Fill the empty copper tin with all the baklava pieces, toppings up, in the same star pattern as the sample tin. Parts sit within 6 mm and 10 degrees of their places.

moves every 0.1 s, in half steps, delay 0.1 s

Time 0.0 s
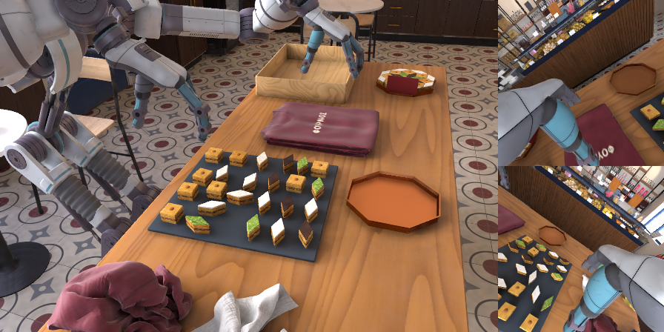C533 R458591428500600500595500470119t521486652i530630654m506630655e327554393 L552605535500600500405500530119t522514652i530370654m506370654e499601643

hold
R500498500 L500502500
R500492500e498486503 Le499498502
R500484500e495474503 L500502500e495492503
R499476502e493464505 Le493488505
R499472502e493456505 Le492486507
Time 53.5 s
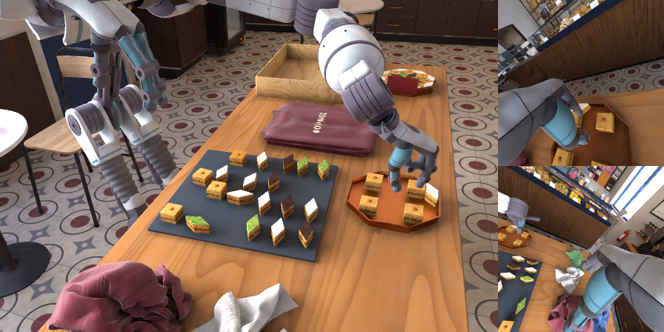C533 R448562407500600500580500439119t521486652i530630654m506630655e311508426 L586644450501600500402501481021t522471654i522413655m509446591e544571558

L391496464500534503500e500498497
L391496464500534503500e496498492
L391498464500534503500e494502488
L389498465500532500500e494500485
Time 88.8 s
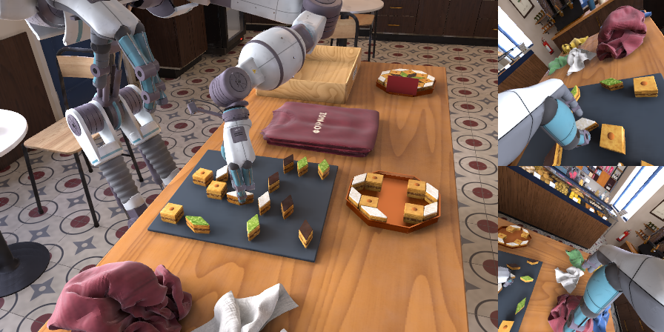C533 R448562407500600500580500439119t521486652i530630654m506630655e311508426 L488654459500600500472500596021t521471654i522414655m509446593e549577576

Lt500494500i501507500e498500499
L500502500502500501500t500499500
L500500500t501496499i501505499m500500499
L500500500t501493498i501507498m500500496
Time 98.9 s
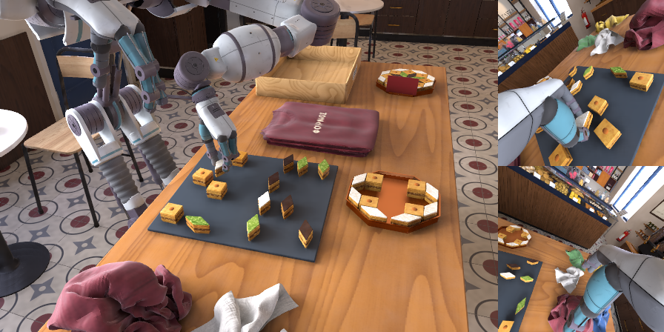C533 R448562407500600500580500439119t521486652i530630654m506630655e311508426 L476648485500600500431500572011t522464653i523420655m509446589e547580573

L577488493500478500500m500500496e512486533
L596490489500472500500e513484538
L607492491501470498500m500500497e512486540
L611494489501468498500m500499497e511484537
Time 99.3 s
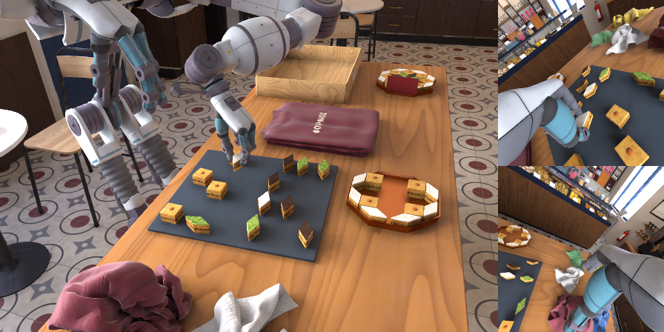C533 R448563407500600500580500439119t521486652i530630654m506630655e311508426 L489644483500600500421500561011t522464653i523420655m509446584e550577580

L613498490500470500500e510488536
L614498489500470500500e509488530
L614498489500470500500e505490522
L614498489500468497500e505492517
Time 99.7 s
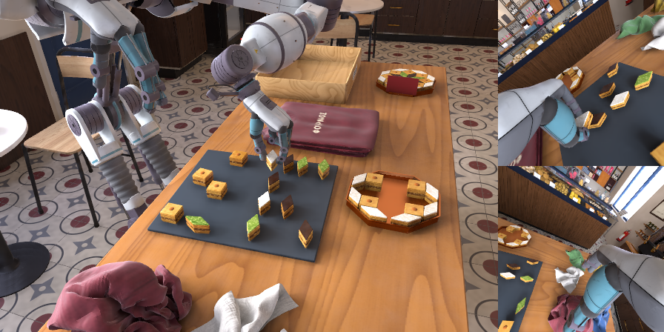C533 R448563407500600500580500439119t521486652i530630654m506630655e311508426 L512643481499600501410499543011t522464653i523420655m509445581e552574587

L614500489500468497500e503494512
L612500488500470497500e502496507
L612500488500470500500e500494503
L613502490500470500500e500496497
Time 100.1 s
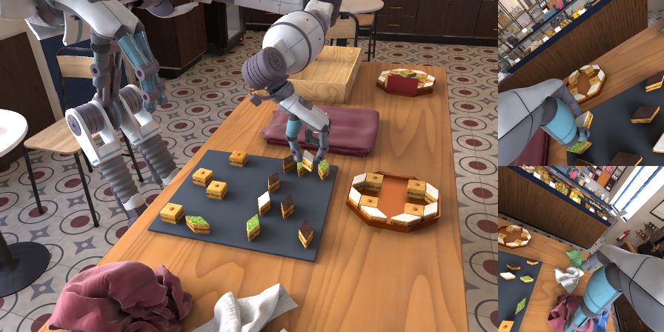C533 R448562407500600500580500439119t521486652i530630654m506630655e311508426 L535643479500600501402499522011t522464653i523420655m509445581e553573590

L614500489500470497500e499496492
L613502490500470497500e498498486
L612502488500468497500e498498480
L612502488498468499500e496500473
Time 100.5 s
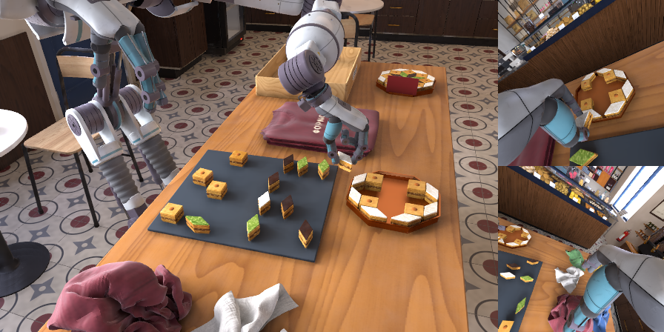C533 R448562407500600500580500439119t521486652i530630654m506630655e311507426 L559643477499600501400499500011t522464653i523420655m509445581e552572589

L610506488501470498500e495502468
L611506489501470498500e492502463
L604510488500470497500e489504456
L596510489500470497500e488504454
